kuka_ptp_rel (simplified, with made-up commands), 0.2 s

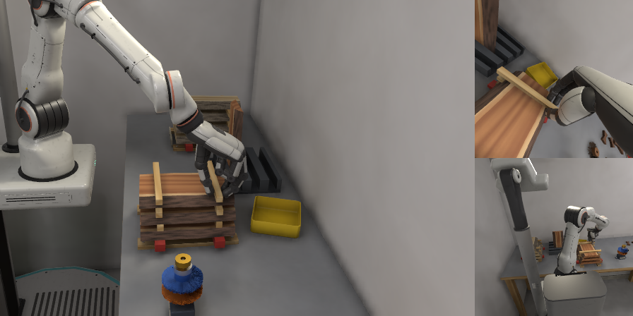R joints 47 10 107 26 49 -88, 521 -341 155, 0 -5 -100, 100 4 -1, 18, tips 21 46 177, 34 86 178, 9 85 179, -15 61 79, -31 60 73. Torso joints 478. Base. Camera 315 -1337 741, 22 87 -44, 98 -21 8

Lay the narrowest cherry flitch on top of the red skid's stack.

GRIP(24.5)
SET_thumb({thumb_x -0.2, thumb_y -1.5, thumb_z 0.0})
SET_index({index_x -0.1, index_y 2.6, index_z -0.1})
SET_middle({middle_x 0.0, middle_y 4.7, middle_z -1.1})
SET_ring({ring_x -0.5, ring_y -1.8, ring_z 5.0})
SET_little({little_x -0.6, little_y -1.9, little_z 3.9})
